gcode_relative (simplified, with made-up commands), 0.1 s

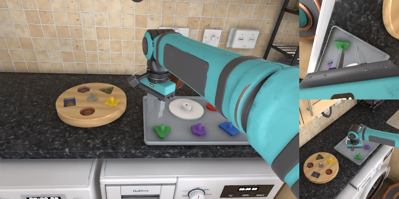R 581 129 83, 0 0 -100, 76 65 0, 32. Camera 49 201 476, 83 -8 -55, -7 -100 5

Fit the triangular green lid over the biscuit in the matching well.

G91 G1 X-3.0 Y-4.9 Z-6.3
